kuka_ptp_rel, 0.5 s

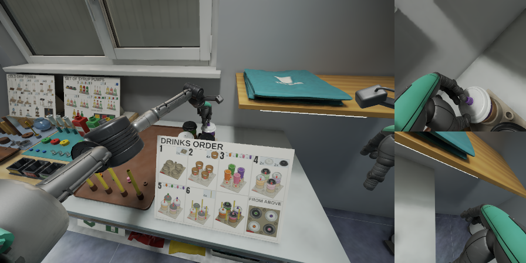R joints 55 67 -30 133 55 -108 70, 424 -285 295, 0 0 -100, 89 -46 0, 96, tips 15 -12 123, 21 106 124, 4 106 125, -13 107 122, -28 104 102. L joints 81 16 -63 41 55 -58 15, 731 156 160, -1 0 -100, -99 14 1, 23, tips 15 -27 124, 23 -64 124, 6 -66 125, -10 -40 66, -22 -39 59. Torso joints 283. Base. Camera 122 23 554, 77 23 -59, 27 -96 -2

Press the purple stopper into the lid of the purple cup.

R: PTP_REL {A1 0.11, A2 -0.14, A3 -0.07, A4 -0.17, A5 -0.06, A6 -0.05, A7 -0.10}
L: PTP_REL {A1 0.12, A2 -0.82, A3 0.19, A4 -1.78, A5 0.17, A6 0.60, A7 -0.92}
L: GRIP(26.2)
L: SET_index({index_x 0.6, index_y -3.8, index_z 1.2})
